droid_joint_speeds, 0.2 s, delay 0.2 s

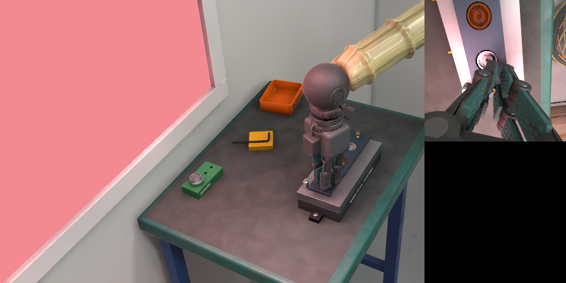R joints 124 19 68 100 120 76 -5, 678 76 888, 0 -1 -100, -97 24 0, 8. Torso joints 402. Camera 120 808 1746, 61 -48 -62, -69 -71 -13

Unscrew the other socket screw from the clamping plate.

[-0.22, 0.04, 0.25, -0.06, -0.21, 0.18, -1.86, 1.00, 0.000]
